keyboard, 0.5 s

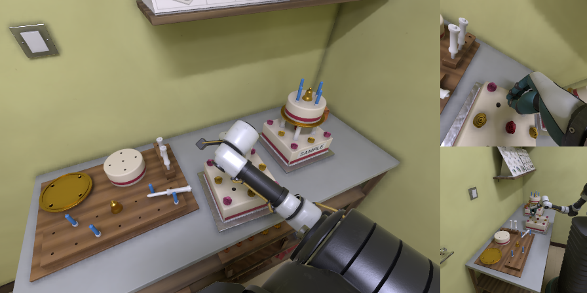R 18 554 521, -1 100 6, -18 -6 98, 0, tips 15 42 124, 24 51 125, 6 50 124, -10 40 66, -22 39 59. Base. Head -41 44. Camera 717, 0 70 72, 100 0 0

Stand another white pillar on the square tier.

> z36 thumb -2 -48 7 index -2 50 5 middle -1 -5 -39 ring 0 0 1
